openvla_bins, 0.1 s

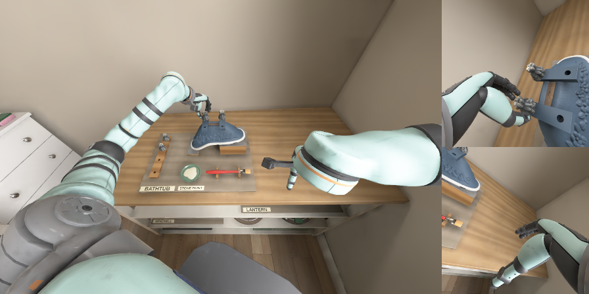R 195 64 397, 6 66 75, 45 -69 57, 81, tips 13 -10 103, 18 89 104, 3 90 105. L -73 -150 649, 8 58 81, -57 69 -44, 36, tips 13 -15 104, 18 -63 106, 3 -64 105. Base. Head 27 42. Camera 581, -6 -66 -75

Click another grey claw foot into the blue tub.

128 128 128 128 128 128 255 128 128 128 128 128 128 128 128 128 121 125 123 128 128 128 112 128 128 128 128 128 128 128 128 128 128 128 128 128 128
